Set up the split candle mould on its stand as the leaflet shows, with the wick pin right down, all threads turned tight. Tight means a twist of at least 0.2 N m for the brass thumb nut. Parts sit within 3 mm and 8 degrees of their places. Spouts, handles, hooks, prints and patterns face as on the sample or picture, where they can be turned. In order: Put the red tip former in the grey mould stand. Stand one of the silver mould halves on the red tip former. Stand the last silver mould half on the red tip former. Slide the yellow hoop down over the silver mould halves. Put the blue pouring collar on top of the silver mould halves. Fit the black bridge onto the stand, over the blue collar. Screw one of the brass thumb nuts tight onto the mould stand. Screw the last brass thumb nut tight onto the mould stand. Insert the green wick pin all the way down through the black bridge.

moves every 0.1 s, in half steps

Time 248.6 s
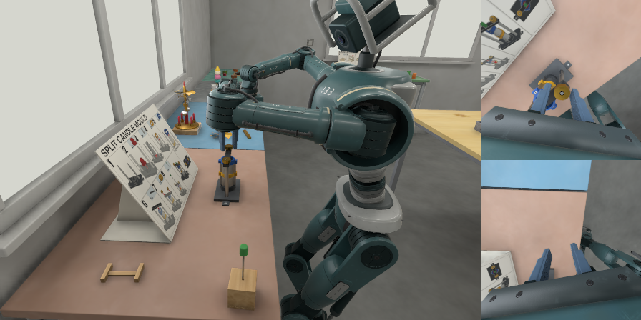C526 R509600533500600499597500523038e570535576 L490604482499600501579500562038e492546407

L498498500500382500500
L500498500500382500500
L500500500500384500500e502490502
L500502500500382498500
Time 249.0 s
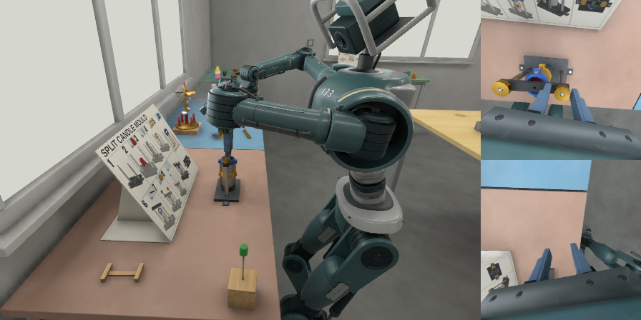C526 R509600533500600499597500523038e570536576 L490604482499600501507499600038e492544407

L500500500500382498500
L502500498500384498500e500492500
L502500498500384500500
L500500500498382500500
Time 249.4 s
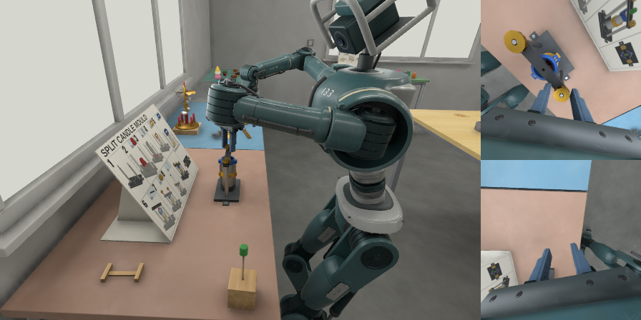C526 R509599533500600499597500523038e570535576 L490604482500600501431499572038e492543407

L500500502500382498500e502490502
L500500502500382498500
L500500500500384498500
L500500500500384500500e502488500
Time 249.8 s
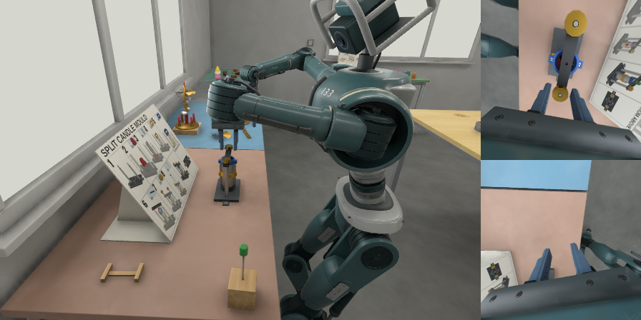C526 R509600533500600499597500523038e570536576 L490604482501600501400501497038e493541407

L500500500500382500500
L502500500500382498500e502486500
L500500500500382498500
L500498500500382498500e504482502
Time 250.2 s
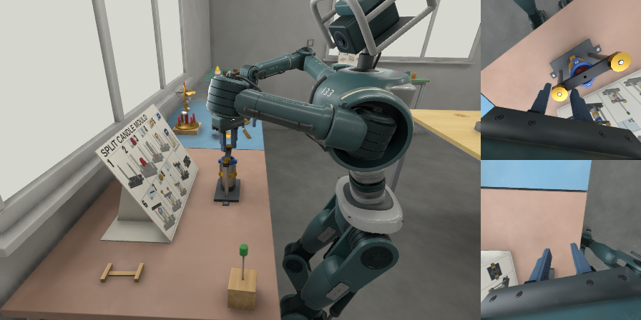C526 R509600533500600499597500523038e570535576 L490604482501600502436502423038e493538407

L500500500500384498500
L500500500500384500500
L500500500500382500500e504482504
L500500500500382498500
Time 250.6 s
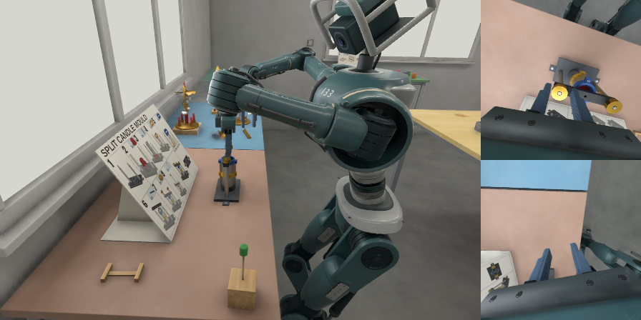C526 R509600533500600499597500523038e570536576 L490604482500600502514502401038e494535407

L498500500500384498500e506478506
L498502498500384498500
L500498500500392500500
L500500500500408500500
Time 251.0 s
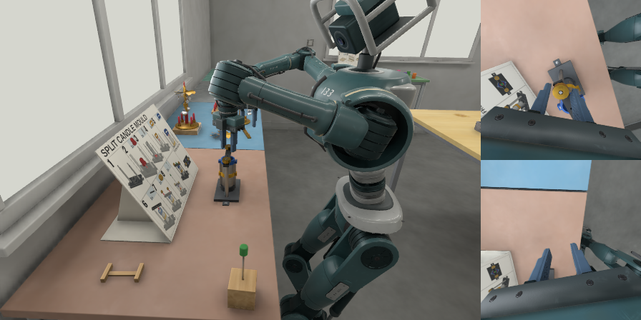C526 R509600533500600499597500523038e570536576 L490604482500600502581502441038e495531408

L500500500500444500500
hold
hold
L500500500500500500482
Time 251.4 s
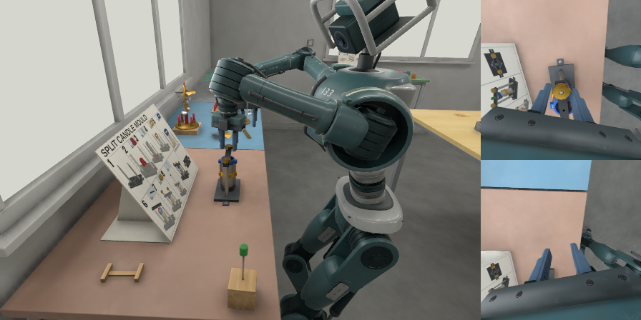C526 R509600533500600499597500523038e570536576 L490604482499600502593501463038e496530408

hold
hold
hold
L500500500500508500500e502496502
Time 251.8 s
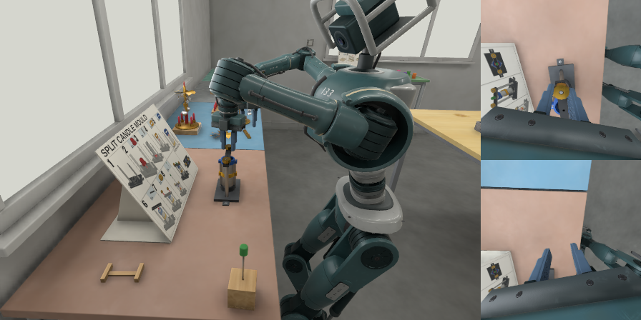C526 R509600533500600499597500523038e570536576 L490604482499600502593501463027e496530408

L500500500500546500500e500502500
L500500500500588500504
L500500500500610500500
L502500500500614502500e494518496
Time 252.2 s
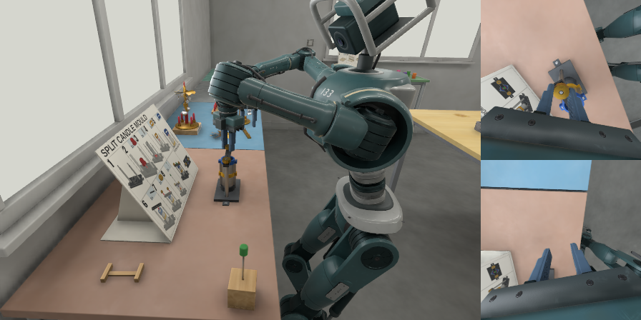C526 R509600534500600499597500523038e570536576 L490604482500600502563502423027e495533408

L502500500500616502500
L504500498500616500500
L504500498500616500500e496514496
L504500496500616500500
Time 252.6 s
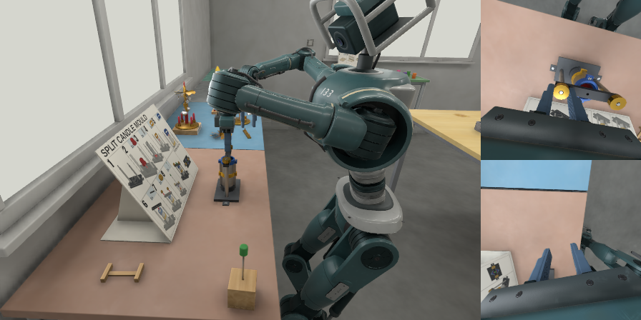C526 R509600534500600499597500523038e570536576 L489604483500600502486502401027e494536408

L504500496500616500500
L504500494500616500500e496514496
L504500492500616500500
L504500492498614500500
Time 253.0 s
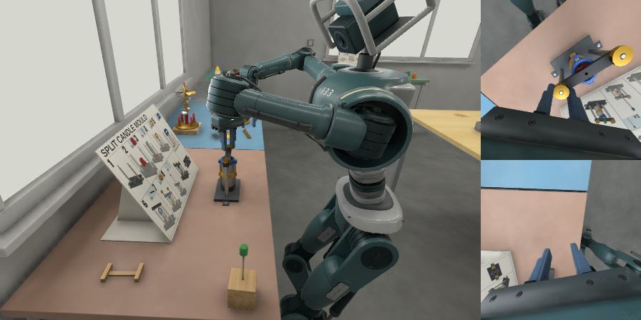C526 R509600534500600499597500523038e570536576 L490604483501600503418502443027e493539407

L501500490498616502500e498510500
L501500490498616502500e498508500
L499500490498616502500e498510500
L499500490498614502500e498510502
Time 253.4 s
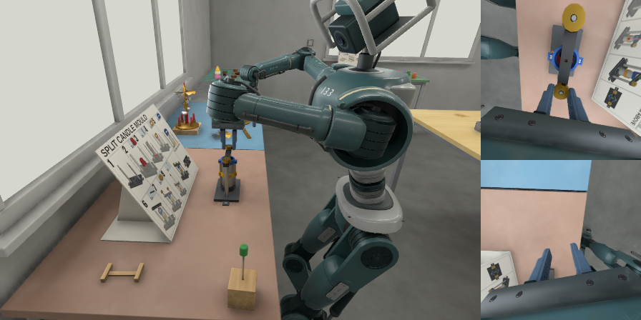C526 R509600534500600499597500523038e570535576 L490604483501600502402501522027e493542407

L497500490498614504500e500504498
L495500490498616504500e500502498
L495500490498614504500
L493500490500614504500
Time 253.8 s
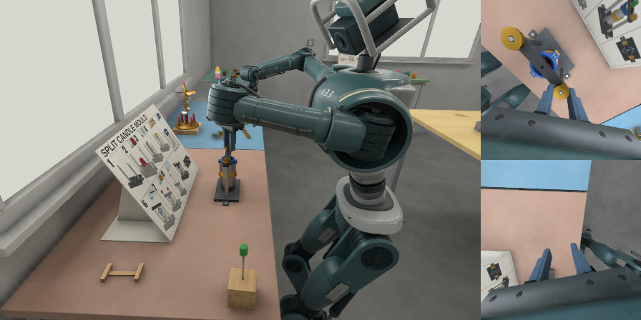C526 R509600534500600499597500523038e570536576 L491604483501600501449500586027e493543408

L494500492500614504500
L494500492502614504500e498500492
L494500494502616504500
L494500494502616504500
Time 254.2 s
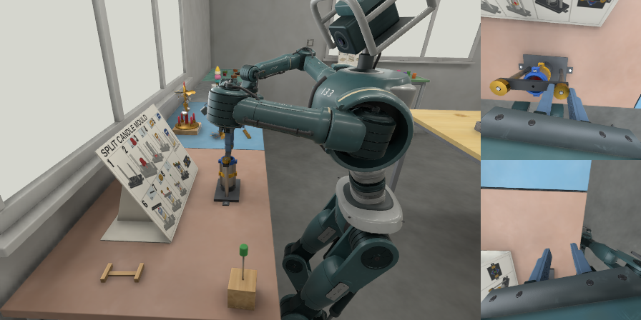C526 R509600534500600499597500523038e570536576 L491604483500600500529500596027e492545407

L494500496502614502500
L494500496502614502500e498506496
L494500498502614502500
L494500498502608502500
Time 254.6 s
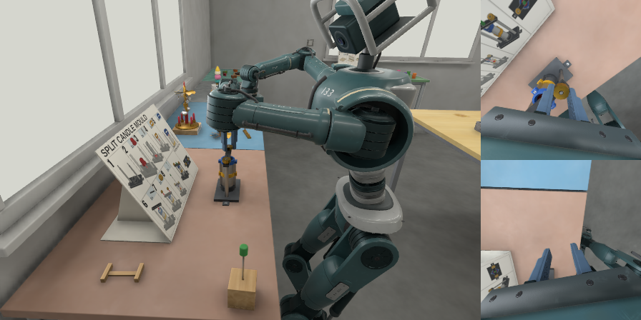C526 R509600533500600499597500523038e570535576 L490604482500600501589500545027e492547407

L496500500502570502500
L496500500502528502500
Le500494498
hold
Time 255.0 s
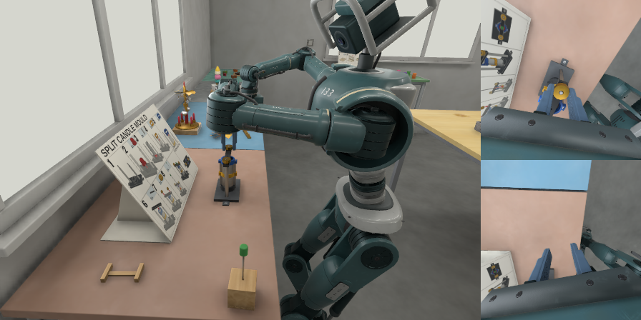C526 R509600533500600499597500523038e570536576 L490604482500600501599500515027e492547406

hold
L498500500502500502512
hold
hold
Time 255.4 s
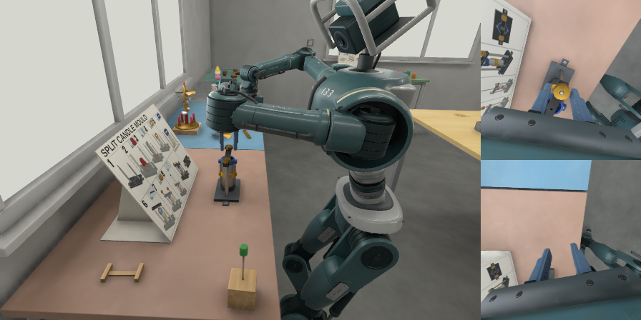C526 R509600533500600499597500523038e570536576 L490604482499600502599500515039e492547406

hold
L500500500500492500500
L500500500500452500500
L500500500500410500500e500496502
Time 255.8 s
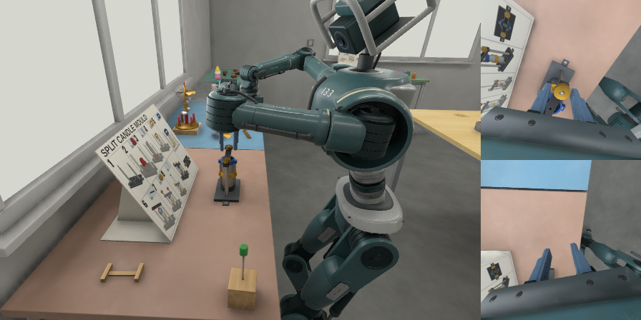C526 R509600533500600499597500523038e570536576 L490604482499600502596500527039e492547406

L500500500500388498500
L500500500500388498500e502488502
L500500500500406498500
L500498500500430500500
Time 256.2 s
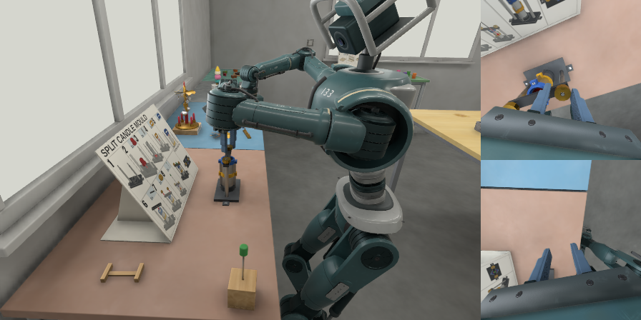C526 R509600533500600499597500523038e570536576 L490604482499600501552499586039e492545406

L500498500500462500500
L500500500500486500500
hold
L500500500500500500481
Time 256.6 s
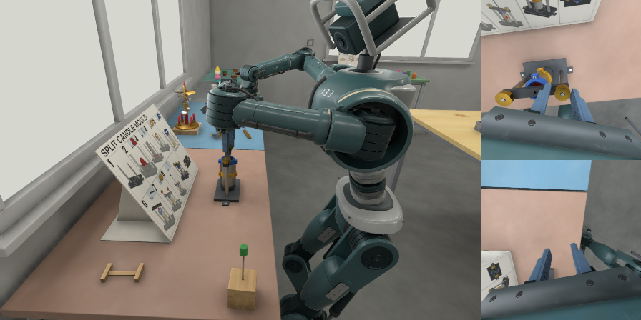C526 R509600533500600499597500523038e570536576 L490604482499600501536499593039e492545406

L500500500
hold
hold
L498500496498504500500
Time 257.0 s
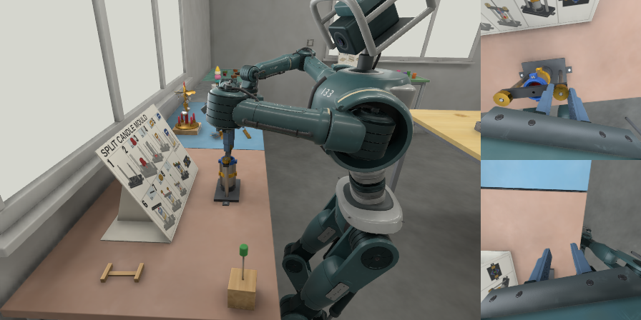C526 R509600534500600499597500523038e570536576 L490604483499600502536499593028e492545407

L498500496498518500500
L498500494498530500500
L498500494498524500500
L498500494498512500500
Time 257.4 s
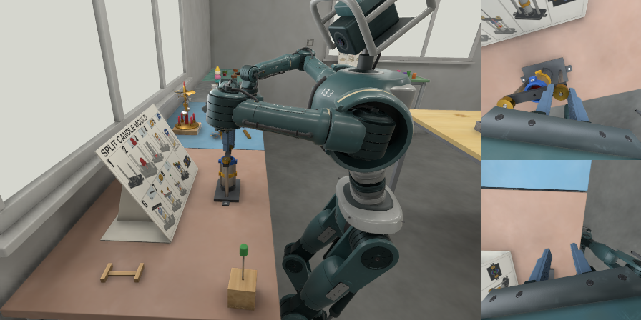C526 R509600534500600499597500523038e570536576 L490604483500600502549499587028e492546407

hold
hold
L498500494498518502500
L498500494500534502500
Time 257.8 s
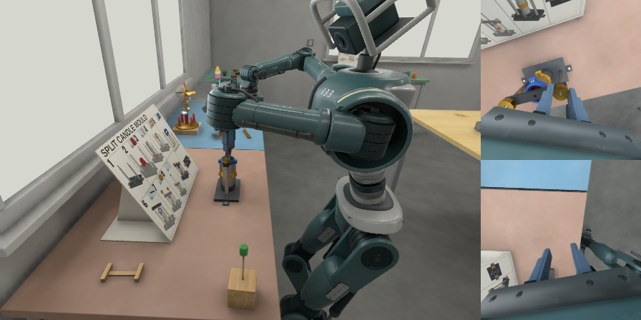C526 R509600534500600499597500523038e570536576 L490604483500600502553499585028e492546407

L498500494498528502500
hold
hold
L498500494498504500510
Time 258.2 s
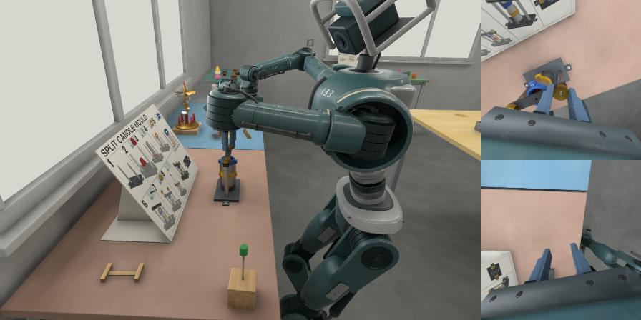C526 R509600534500600499597500523038e570536576 L490604483499600502562499578028e492546407

hold
hold
hold
hold
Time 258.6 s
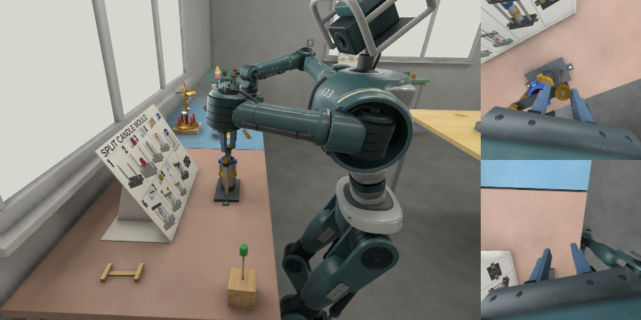C526 R509600533500600499597500523038e570536576 L490604482499600501563500577038e492546406

L500490502
L500478500
L499460490e501470486
L500448472e498466470
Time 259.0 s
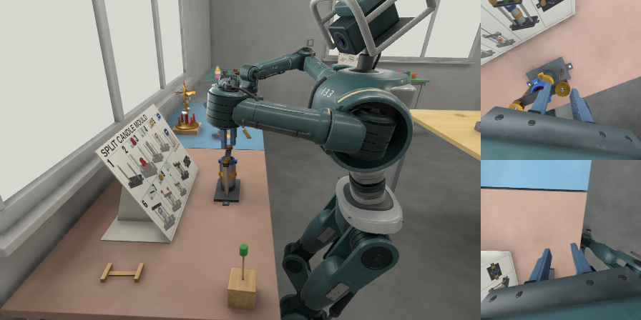C526 R509600534500600499597500523038e570536576 L490600481499600501563500577038e492544406

L498450440500494500500e494472438
L500464408500490500500e493484410
L501478384500486500500e497488386
L505486376500484500500e507490375
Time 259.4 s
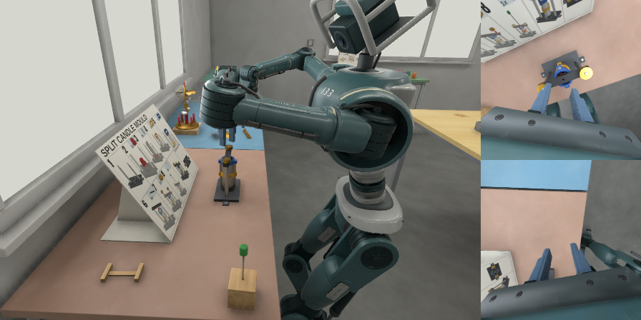C526 R509600533500600499597500523038e570536576 L490592464499600501559500581038e491539389

L508492371498482498500
L508494371498480498500
L510496371498478498500
L510496373498476498500e547504381
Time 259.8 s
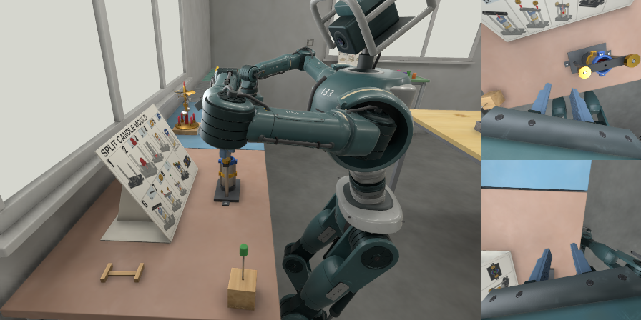C526 R509600534500600499597500523038e570536576 L491590438499600501547500588038e496539363

L512494373498476498500e559504382
L512494371498476498500e571510384
L514492371498476498500e583512387
L516492373500476500500
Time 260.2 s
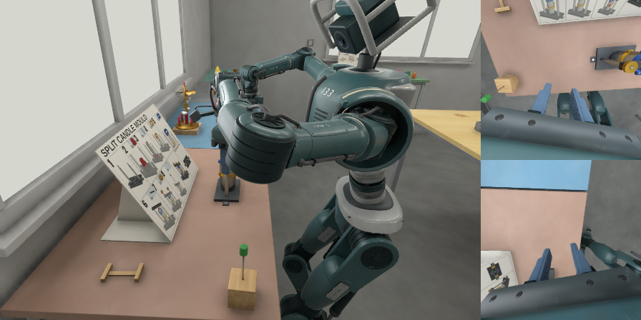C526 R509600533500600499597500523038e570536576 L493589412499600500531500595038e510541338

L516492375498478500500
L516492375498480498500
L518494373498482498500
L520498373498482498500
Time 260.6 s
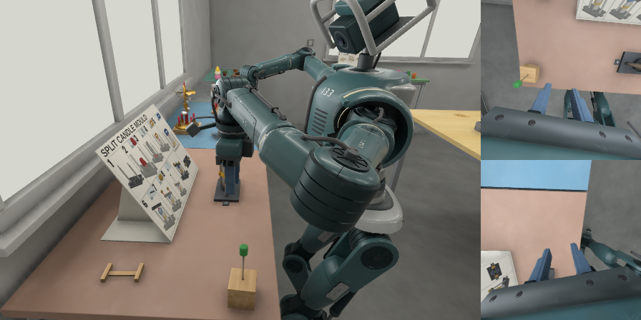C526 R509600534500600499597500523038e570536576 L497587385500600500516500599038e532547320

L523508376498486498500
L521518385500490500500
L517534411
L512546439
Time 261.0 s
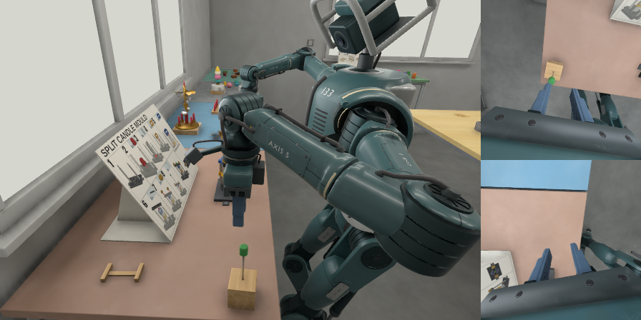C526 R509600533500600499597500523038e570536576 L501591362500600501509499600038e555553313

L506544472498500498500
L501532490
L500518498
hold
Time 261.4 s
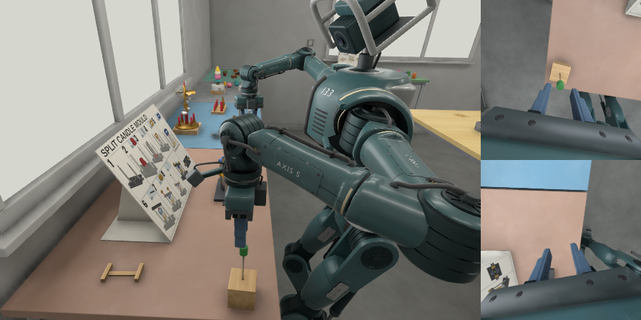C526 R509600534500600499597500523038e570536576 L502598358501600500509500600038e559553312

L500500500
hold
L500500500
L504508500
L508518500500500502500e512508501
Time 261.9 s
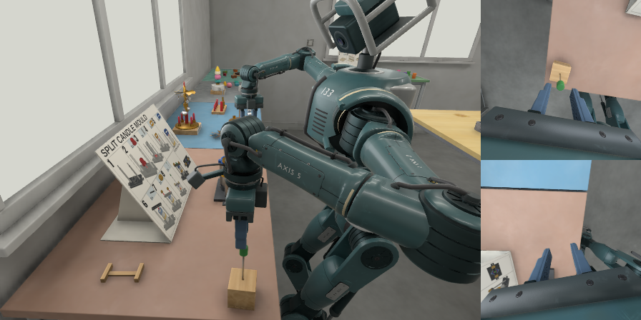C526 R509600533500600499597500523038e570536576 L502599358500600500509500600038e560554312

L508530500e516510501
L506540500
L502536502
L502528502
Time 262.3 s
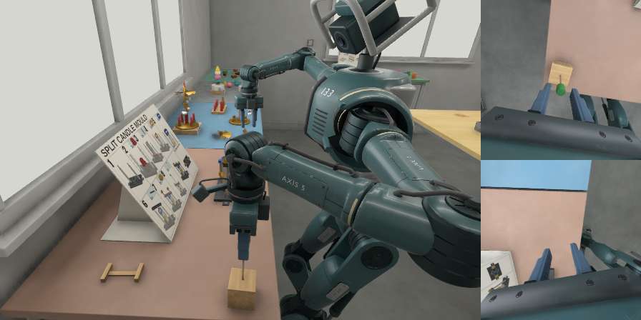C526 R509600533500600499597500523038e570536576 L503606358500600500509501600038e562555312

L500514500
hold
hold
L500500500500500500472
